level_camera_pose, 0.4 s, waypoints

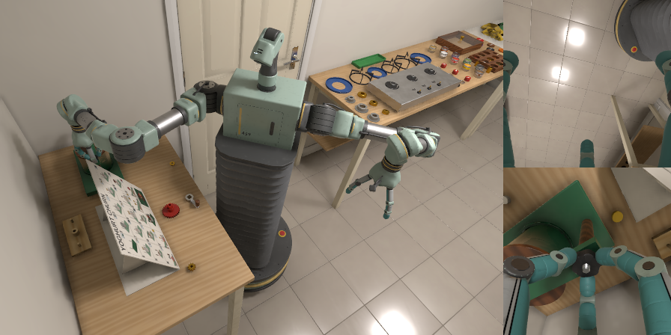R -555 932 874, 0 100 0, -53 0 -85, 25, tips 0 -21 146, 17 9 146, -18 11 146. L 477 827 660, 0 100 0, -97 0 23, 142, tips 0 82 147, 71 -41 147, -71 -41 147. Base. Camera 1113, 5 73 68, 100 -7 0
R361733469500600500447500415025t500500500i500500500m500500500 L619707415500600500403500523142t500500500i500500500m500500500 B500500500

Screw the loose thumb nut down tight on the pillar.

R361729469500600500447500415033t500495500i505503501m496502500
